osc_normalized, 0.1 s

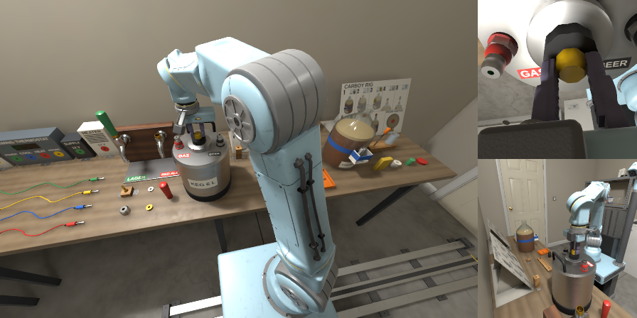R 486 233 281, 0 0 -100, -4 -100 0, 23. Camera 18 170 632, 67 -13 -73, -19 -98 0

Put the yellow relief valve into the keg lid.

[0.010, -0.005, 0.000, 0.001, -0.003, -0.320, 1.00]
